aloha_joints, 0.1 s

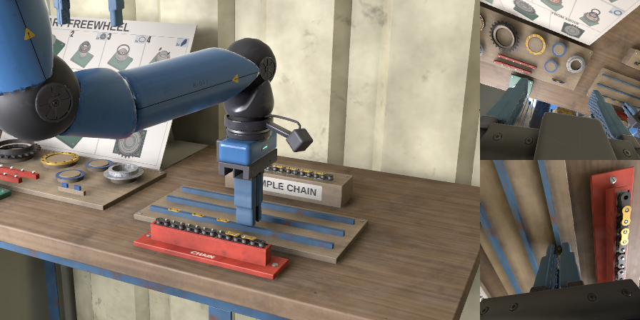R joints 29 8 87 0 -95 -109, 437 -416 36, 0 0 -100, -99 17 0, 9. L joints -28 50 65 0 -115 28, 616 -67 294, 0 0 -100, 0 -100 0, 94. Torso joints 806. Base. Camera -434 -676 420, 91 29 -31, 30 -95 0
[-0.485, 0.878, 1.130, 0.000, -2.008, 0.486, 1.00, 0.510, 0.144, 1.523, -0.003, -1.663, -1.911, 0.09, 0.806, 0.000, 0.000, 0.000]

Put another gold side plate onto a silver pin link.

[-0.486, 0.874, 1.139, 0.000, -2.013, 0.486, 1.00, 0.525, 0.076, 1.659, -0.003, -1.732, -1.927, 0.07, 0.805, 0.000, 0.000, 0.000]
